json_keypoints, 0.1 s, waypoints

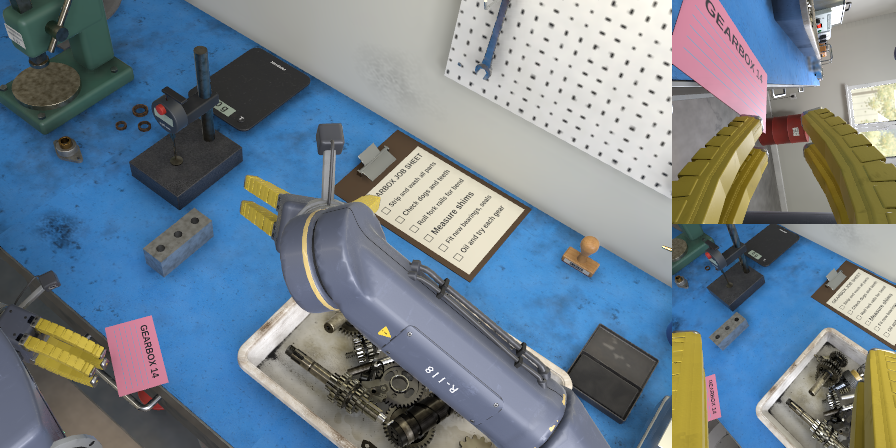R 455 -95 399, 52 58 -62, 64 -75 -16, 110. L 224 113 33, 38 -91 -17, -5 -21 98, 30. Camera 30 -451 1063, 50 37 -78, 66 -75 7
{"right": {"points": [391.9, -164.6, 474.0, 413.0, -46.1, 409.7, 496.4, -143.7, 388.7]}, "left": {"points": [178.7, 222.2, 54.2, 223.1, 108.0, 57.6, 225.4, 118.2, 9.2]}}

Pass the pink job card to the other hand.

{"right": {"points": [392.1, -164.7, 474.0, 413.2, -46.2, 409.6, 496.5, -143.9, 388.6]}, "left": {"points": [158.5, 215.9, 37.2, 219.0, 110.2, 49.6, 219.7, 116.0, 1.9]}}
